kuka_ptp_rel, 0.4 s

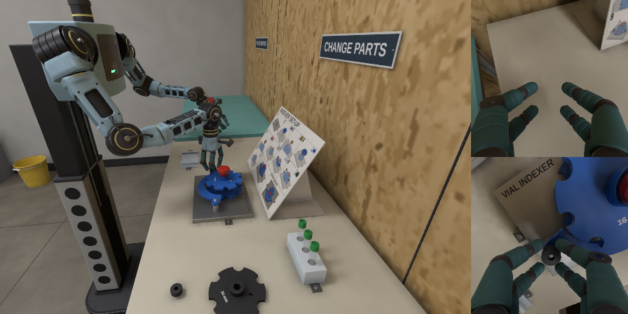R joints 21 14 -35 90 23 -100 154, 449 -121 923, 0 0 -100, -49 -87 0, 14, tips 19 -15 131, 19 16 131, -19 15 131, -19 -15 131. L joints 4 46 -23 105 -140 47 -85, 522 250 960, 60 -26 -76, -39 -92 0, 31, tips 19 24 131, 19 -23 131, -19 -24 131, -19 23 131. Torso joints 871. Base. Camera 436 -978 1378, 11 89 -44, 99 -13 -1

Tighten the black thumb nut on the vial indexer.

R: PTP_REL {A1 5.97, A2 6.28, A3 -9.39, A4 0.76, A5 8.93, A6 3.12, A7 -39.10}
R: GRIP(14.4)
L: GRIP(30.8)
